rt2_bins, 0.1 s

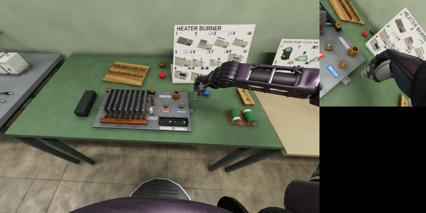R 528 -152 109, 0 0 -100, 96 27 0, 14, tips 13 29 104, 19 56 105, 3 56 103, -9 34 56, -18 33 50. Base. Camera 125 2 533, 59 4 -81, 6 -100 0

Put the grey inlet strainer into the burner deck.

0 136 143 128 128 128 128 255 128 128 128 128 128 128 128 128 128 128 128 128 128 128 128 128 128 128
